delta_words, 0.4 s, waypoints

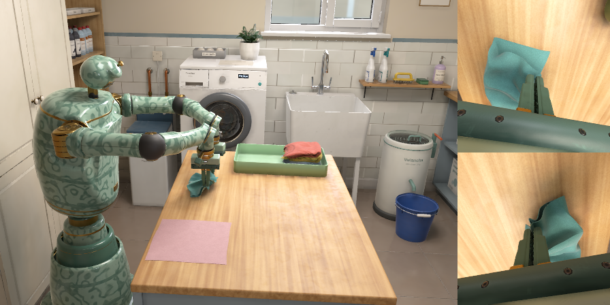R -82 729 1549, 0 100 5, -100 0 4, 3. L -64 727 1680, 0 100 -7, 97 -2 -22, 2. Base. Camera 778, 0 36 93, 100 -1 0

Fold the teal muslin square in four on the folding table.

R near 2 tipnear 1 close 3 L right 1 away 11 tipaway 1 ccw 2 open 3 B500500500
